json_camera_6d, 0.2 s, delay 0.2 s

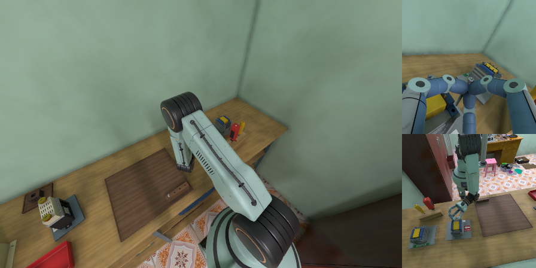R -5 -7 858, 28 -64 71, 95 27 -14, 0, tips 0 -10 132, 6 3 132, -6 4 132. Base. Camera 768, 0 -68 -73
{"arm": {"position": [-0.005, -0.007, 0.858], "rotation": [0.103, -0.715, -0.691, 0.953, 0.270, -0.137], "gripper": 0.000, "thumb": [0.000, -0.010, 0.132], "index": [0.006, 0.003, 0.132], "middle": [-0.006, 0.004, 0.132]}, "base": [0.000, 0.000, 0.000]}

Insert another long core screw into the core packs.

{"arm": {"position": [-0.003, 0.000, 0.865], "rotation": [0.103, -0.721, -0.685, 0.953, 0.269, -0.139], "gripper": 0.000, "thumb": [0.000, -0.008, 0.130], "index": [0.002, 0.001, 0.129], "middle": [-0.002, 0.001, 0.130]}, "base": [0.000, 0.000, 0.000]}
